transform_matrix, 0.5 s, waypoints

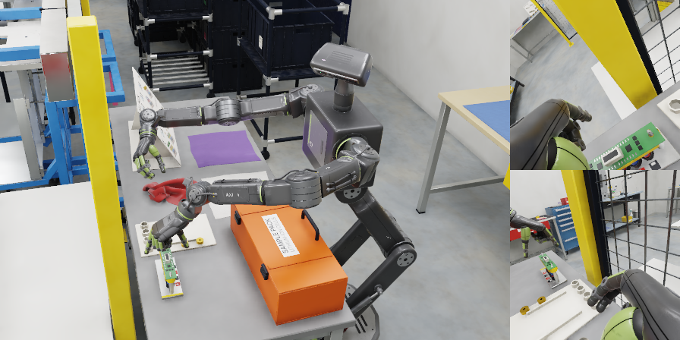R 637 -136 142, -39 64 -66, 79 60 12, 40, tips 15 19 125, 24 74 125, 7 74 125, -10 40 66, -22 39 59. L 653 253 128, -1 -2 -100, -100 -2 1, 72, tips 15 12 123, 16 -106 124, 6 -44 76, -10 -40 66, -22 -39 59. Base. Camera 758 1541 1257, -23 -80 -55, -97 25 3
right matrix: -0.476 0.789 -0.389 0.637 0.479 0.603 0.638 -0.136 0.738 0.117 -0.665 0.142; gripper: 0.040; thumb: 0.015 0.019 0.125; index: 0.024 0.074 0.125; middle: 0.007 0.074 0.125; ring: -0.010 0.040 0.066; little: -0.022 0.039 0.059
left matrix: 0.018 -1.000 -0.012 0.653 -1.000 -0.018 -0.024 0.253 0.024 0.012 -1.000 0.128; gripper: 0.072; thumb: 0.015 0.012 0.123; index: 0.016 -0.106 0.124; middle: 0.006 -0.044 0.076; ring: -0.010 -0.040 0.066; little: -0.022 -0.039 0.059
base: 0.000 0.000 0.000

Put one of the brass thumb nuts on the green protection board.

right matrix: -0.476 0.790 -0.388 0.637 0.476 0.602 0.641 -0.136 0.740 0.120 -0.662 0.142; index: 0.024 0.075 0.126; middle: 0.007 0.074 0.126; ring: -0.010 0.041 0.066; little: -0.021 0.039 0.059
left matrix: 0.027 -1.000 -0.010 0.643 -0.999 -0.027 -0.024 0.243 0.024 0.011 -1.000 0.128; gripper: 0.067; thumb: 0.015 0.008 0.124; index: 0.015 -0.102 0.125; middle: 0.006 -0.043 0.075; little: -0.021 -0.039 0.059
